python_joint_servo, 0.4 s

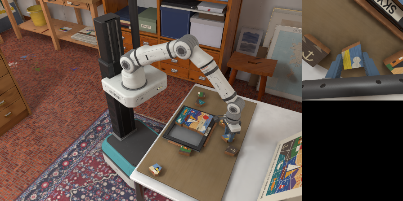R joints -12 56 79 0 45 -46, 687 129 39, 0 0 -100, -84 54 0, 41. Torso joints 479. Base. Camera 1089 -761 1078, -58 50 -65, 68 73 -4
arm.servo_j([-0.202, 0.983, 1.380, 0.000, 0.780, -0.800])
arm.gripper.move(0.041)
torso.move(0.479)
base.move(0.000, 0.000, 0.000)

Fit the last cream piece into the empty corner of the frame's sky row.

arm.servo_j([-0.201, 0.927, 1.393, 0.000, 0.824, -0.784])
arm.gripper.move(0.030)
